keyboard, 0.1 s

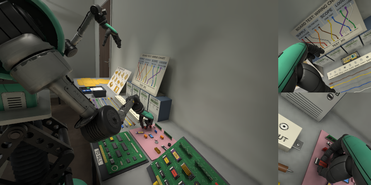R 79 459 709, 0 100 -2, 92 0 40, 4, tips 15 33 124, 15 61 125, 6 44 73, -10 40 65, -21 39 58. L -190 -20 931, 0 100 0, -82 -1 -57, 96, tips 15 12 123, 21 -106 124, 4 -106 125, -13 -107 122, -28 -104 102. Base. Camera 478, 3 31 95, 100 -9 0

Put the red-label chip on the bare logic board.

R> a3 r11 s3 x2
